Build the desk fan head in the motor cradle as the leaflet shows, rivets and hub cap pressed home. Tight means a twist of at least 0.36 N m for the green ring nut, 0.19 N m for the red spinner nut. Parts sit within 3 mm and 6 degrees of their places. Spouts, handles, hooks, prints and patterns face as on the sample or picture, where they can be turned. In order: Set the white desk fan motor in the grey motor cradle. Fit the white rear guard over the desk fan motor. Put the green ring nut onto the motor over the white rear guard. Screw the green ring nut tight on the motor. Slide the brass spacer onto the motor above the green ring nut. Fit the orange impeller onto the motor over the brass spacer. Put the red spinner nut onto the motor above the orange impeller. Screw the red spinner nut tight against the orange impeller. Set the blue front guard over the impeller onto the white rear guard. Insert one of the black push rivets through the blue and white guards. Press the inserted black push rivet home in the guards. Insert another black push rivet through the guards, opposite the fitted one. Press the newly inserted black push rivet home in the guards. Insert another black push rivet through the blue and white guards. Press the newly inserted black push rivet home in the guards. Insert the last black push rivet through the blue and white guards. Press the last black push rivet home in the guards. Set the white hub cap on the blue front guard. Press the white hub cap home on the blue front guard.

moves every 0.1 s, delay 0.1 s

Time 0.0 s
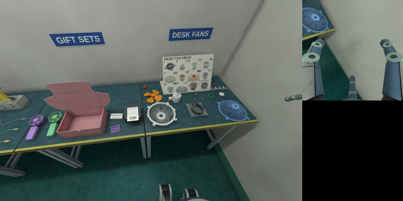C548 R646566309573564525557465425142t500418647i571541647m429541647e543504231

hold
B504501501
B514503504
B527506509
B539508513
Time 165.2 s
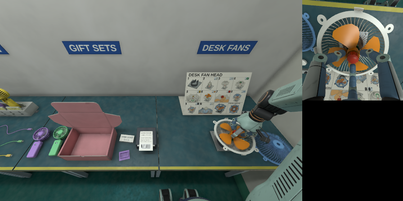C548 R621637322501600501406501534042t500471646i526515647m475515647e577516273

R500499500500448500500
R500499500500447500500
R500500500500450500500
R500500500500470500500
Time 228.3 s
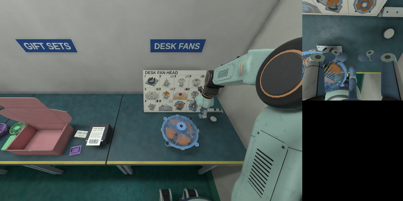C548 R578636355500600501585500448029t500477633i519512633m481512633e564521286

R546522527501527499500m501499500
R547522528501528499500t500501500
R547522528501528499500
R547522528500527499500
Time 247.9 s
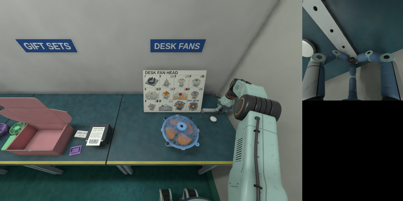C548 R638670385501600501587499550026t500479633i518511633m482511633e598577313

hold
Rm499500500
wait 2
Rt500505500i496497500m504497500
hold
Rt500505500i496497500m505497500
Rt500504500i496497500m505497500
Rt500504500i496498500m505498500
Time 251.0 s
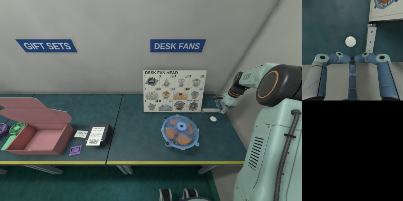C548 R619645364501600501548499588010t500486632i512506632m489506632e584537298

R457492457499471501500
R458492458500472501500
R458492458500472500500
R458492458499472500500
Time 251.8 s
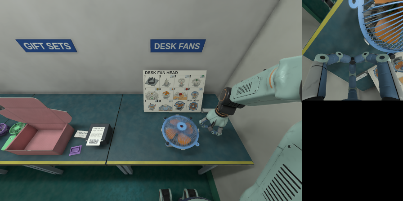C548 R583638327500600502465498594010t500486632i512506632m489506632e563512269

R465497465499477501500
R472500473499481501500
R480502481499487501500
R489504490499493501500
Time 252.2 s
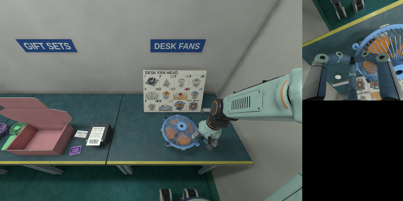C548 R568636312501600502435499576010t500486632i512506632m489506632e558507256

R496505496499497500500
hold
R500501500
hold
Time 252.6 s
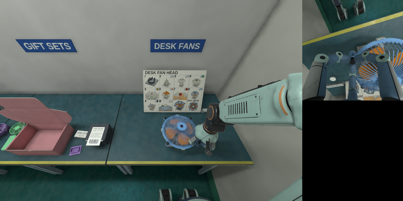C548 R565638309500600501430500571010t500486632i512506632m489506632e557506255

hold
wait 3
R500503500
R500506500
R499508499
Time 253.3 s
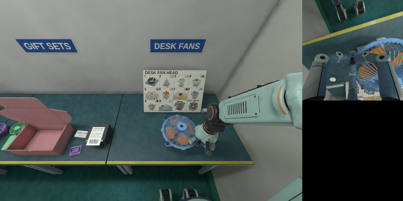C548 R565639309500600501430500571010t500486632i512506632m489506632e557507256

R499509499
R500507500
R500505500i493497496m505496496
hold
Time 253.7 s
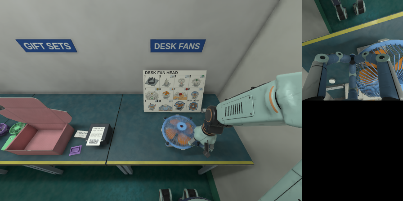C548 R564642309500600501430500571010t500486632i512506632m489506632e557508259

hold
R500500500
hold
hold
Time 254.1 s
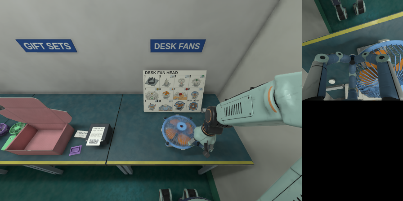C548 R564643309500600501430500571010t500486632i511506632m489505632e558508260

Rt500502499i497498498m503498498
Rt500501500i499500500m501500500
Rt500498500i502501500m498501500
Rt500497500i503502500m497501500
hold
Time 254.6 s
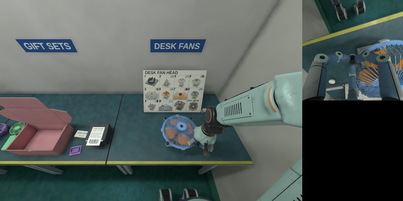C548 R564643309500600501430500571014t500485632i513507632m487506632e558508260

Rm499501500
Rm499501500
Rm499502500
R500498500
R500495500i501501500
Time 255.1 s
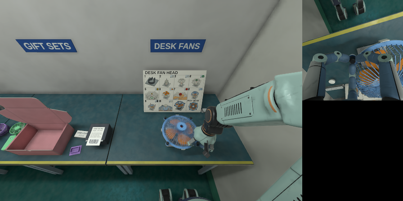C548 R564643309500600501430500571018t500483632i515508632m485508632e558508260

R500493500
R500493499
R500495500t500499500
hold
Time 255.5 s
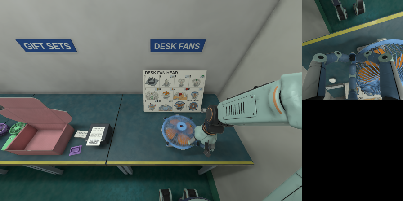C548 R564640308500600501430500571019t500483632i516509632m485509632e557507257

R500499500
hold
hold
hold
Rt500505500i496498500m504498500
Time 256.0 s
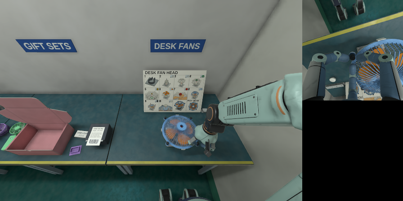C548 R564639308500600501430500571020t500482632i516509632m485509632e557507256

hold
Ri496498500m504498500
Rt500504500i496498500m504498500
Ri496498500m504498500
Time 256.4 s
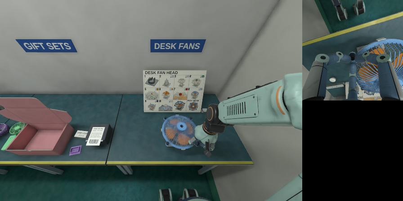C548 R564639308500600501430500571011t500487632i512507632m489507632e557507256

Rt500504500i496497500m504498500
Rt500504500i496497500m504498500
Rt500504500i496497500m504497500
Rt500504501i496498500m504497500
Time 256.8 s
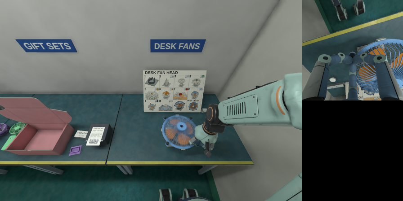C548 R564639308500600501430500571001t500492632i508504633m493504633e557507256

Rt500501500i498499499m501499499
R500501500t500503498i496498497m504498497
R501503500i495497497
R502505499m505497497
R503507498
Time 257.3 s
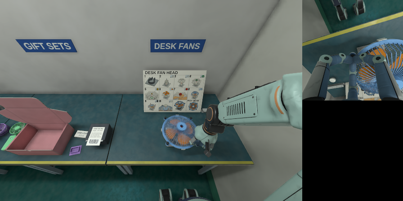C548 R565640308500600501430500571000t500493633i507504634m493504633e557507257

R503508497
R502509497
R501510498
R501511499
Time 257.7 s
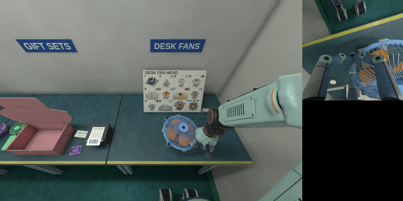C548 R566643307500600501430500571000t500493633i507503633m493503633e558508259

R501512499t500503499
R500513500
R500513500t500502500i496499499
Ri496500499m504499499
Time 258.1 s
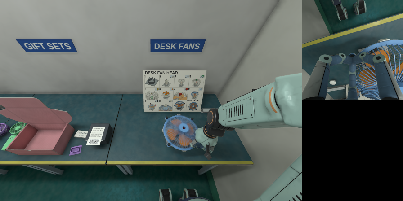C548 R566644308500600501430499571000t500493631i507502631m493503631e558508261

hold
Rt500501501i496500500m504499500
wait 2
R499512501
R499513501
Ri496501501
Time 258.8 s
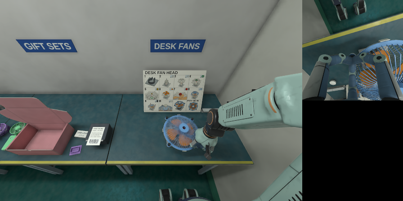C548 R566644308500600501430499571000t500493630i507502630m493503630e558508261

Rt500501502m504500501
hold
Rt500500502
hold
Ri497502501
hold
R499510501t500500502
R498507502
R497504504m503501501
R495502505
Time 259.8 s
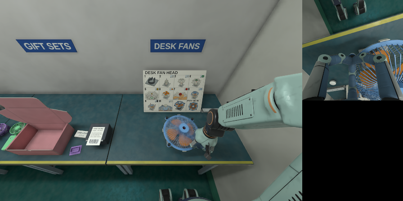C548 R566644307500600501430499571000t500492630i507502630m493503630e558508261

R494499506
R495496506500500500500
R496491504
R499488501
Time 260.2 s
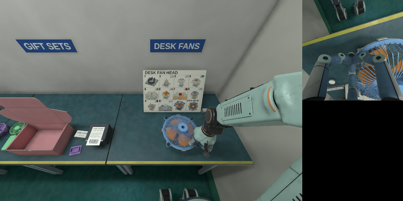C548 R564643309500600501430499571000t500492631i507503632m493503632e557508260

R501487499
R502488499m503499498
R501493499
Ri497501498m504499498
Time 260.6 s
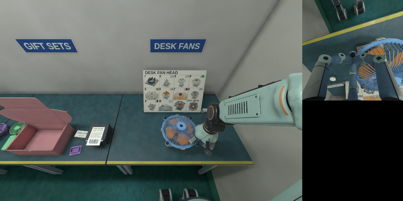C548 R564637309500600501430499571000t500492632i507504632m493505632e557506255

Rt500501499
hold
Ri496500498
hold
Rt500502500
Rm504499498
Ri495500498
R500495500
R500490500i495500498
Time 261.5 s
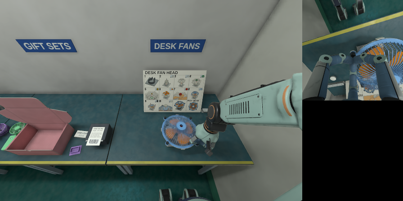C548 R565637308500600501430500571000t500493632i507505633m494505633e557506254

R501483500
R501478499
R500480499t500502499
R500485500
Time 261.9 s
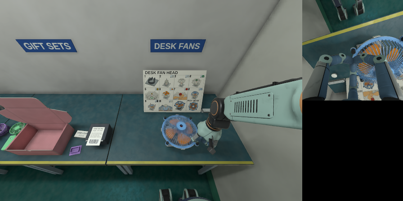C548 R565630308500600501430499571000t500493632i507505633m494505633e556505247

R500492501
hold
R500500500
hold
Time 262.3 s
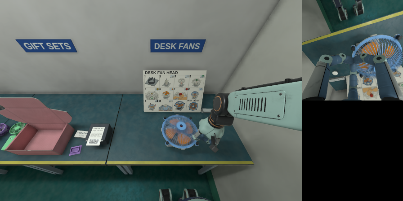C548 R565626308500600501430499571000t500493632i507505633m494506633e556504244

Rt500502500m504498498
Rt500494505i503504505m497502504
Rt500473516i524516516m475515516
Rt500443517i545528517m455527517
Rt500443510i550529509m449529509
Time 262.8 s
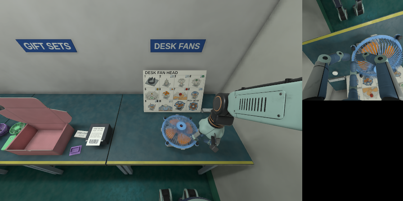C548 R565625308500600501430499571031t500477644i519514645m481513644e556504244

Rt500455499i542523499m458523499
Rt500476495i525513495m475513495
hold
Rt500496499i504501498
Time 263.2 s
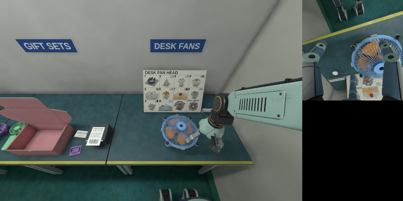C548 R565626308500600501430499571142t500421647i568542648m432541648e556504244

Rt500502500i499498499m501499499
R500498501t500518500i491493500m509494500
R501496502t500514500i491494500m510494500
R507496507t500509499i491494499m509494499
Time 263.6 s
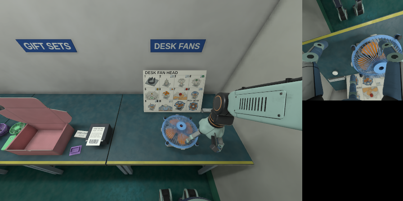C548 R565625309500600501430500571130t500430648i564538647m436538647e556504244

R515498515t500503499i491495499m509494499
R524502525t500503500i491494500m509494500
R532506533t500504500i490494500m511493500
R538510539500501500500t500506500i489494500m511493500
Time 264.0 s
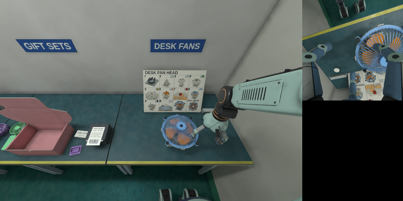C548 R573625317500600501430499571108t500436647i553531647m448531646e557505250

R541513542t500507500i490494500m510494500
R543514543t500508500i490494500m511494500
R543514544t500508500i490494500m511494500
R542515543501501499500t500508500i490494500m510494500
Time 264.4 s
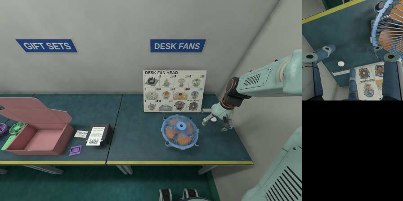C548 R591630335499600500431500572082t500445647i541524647m460523647e565512269

R542516543t500508500i496497500m504497500
R538521540t500511500i496497500m503498500
R534528537501501499500t500512500i497498500
R527535532t500505499i490495498m509495498
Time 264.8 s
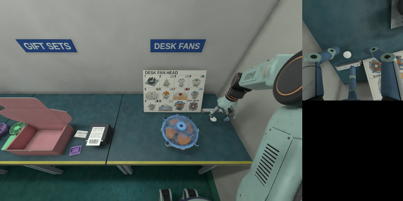C548 R608639353499600500431500573064t500457647i534519647m467519647e575524287

R521542526t500502500i499499500m501500500
R515541519t500508499i491495498m509495498
R509534513t500503500i503502501m497502501
R504524507
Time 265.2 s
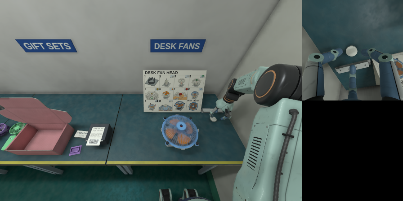C548 R617656363500600500432500573049t500465646i527515646m473515645e584539300

R501514503
R500506501
hold
hold
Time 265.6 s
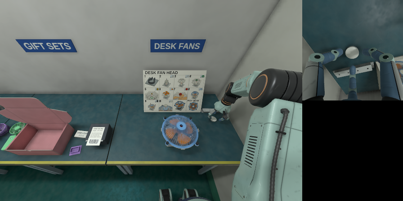C548 R618661364500600501432500573056t500464646i531518647m469518647e585544303

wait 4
R501505500
R501510500500501500500
R501515501
R500516501
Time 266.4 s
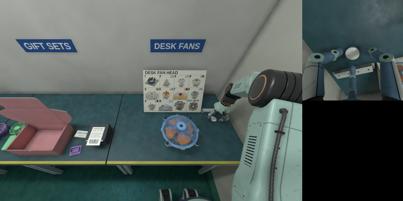C548 R618663364500600501432500574056t500464646i531518647m469518647e586546304

R500513500
R500508500
hold
R500501500
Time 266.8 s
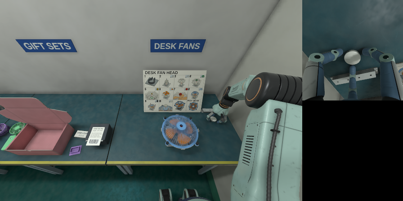C548 R618669364500600501432500574056t500464646i531518647m469518647e587549306

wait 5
Rt500504500i495497500m504497500
hold
Rt500504500m504497500
Rt500504500i495497500m505498500
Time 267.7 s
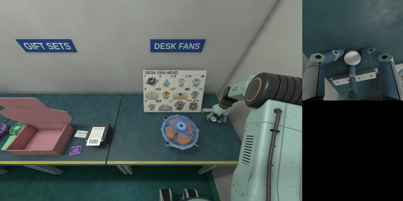C548 R618669364500600501432500574050t500467646i528516647m471516647e587549306

Rt500504500i495497500m505498500
Rt500504500i495497500m505498500
Rt500504501i495497500m504497500
Rt500505498i491495496m508495496
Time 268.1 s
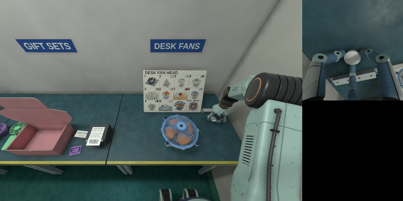C548 R618669364500600501432500574041t500471646i524514647m476514647e587549306

Rt500517492i477487487m523487487
Rt500528485i465480475m535480476
Rt500531484i464479473m536480474
hold
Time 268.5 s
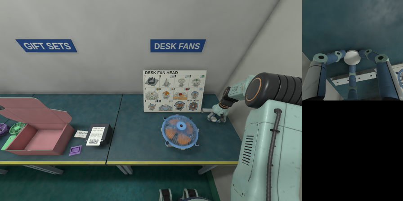C548 R618669364500600501432500574036t500473646i522513646m477512646e587549306

Rt500529485
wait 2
R500496500
R500491500
R500480500
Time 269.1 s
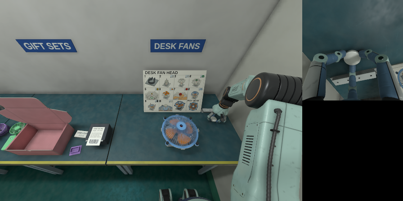C548 R618668364500600501432500574036t500473646i521513646m478512645e587549306

R499469500
R495461497
R489457494
R478459489
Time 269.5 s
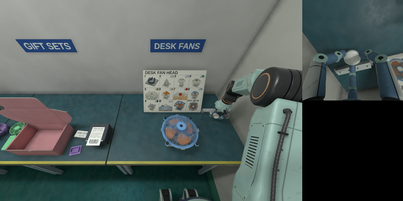C548 R617656364500600501432499574036t500473646i521513646m478512645e584541301

R468465484
R458473479i465478474m536481476
R450479476
R447481475
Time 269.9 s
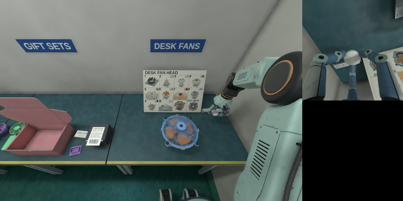C548 R604640357501600501432499574036t500473646i521513646m478512645e575527291

R447481474
R447482474
R446482474
R447482474
